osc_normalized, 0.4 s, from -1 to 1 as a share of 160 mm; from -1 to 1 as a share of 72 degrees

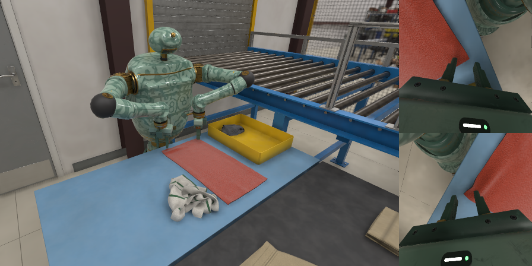R 271 -132 43, -8 7 -99, 68 73 -1, 39. L 276 108 28, 1 1 -100, -74 68 0, 39. Base. Camera 1189 -631 655, -69 56 -46, 62 78 3

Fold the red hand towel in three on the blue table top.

[0.009, 0.008, -0.129, 0.001, -0.009, 0.000, 0.30, -0.014, -0.048, -0.072, 0.000, 0.000, 0.000, 0.30, 0.000, 0.000, 0.000]
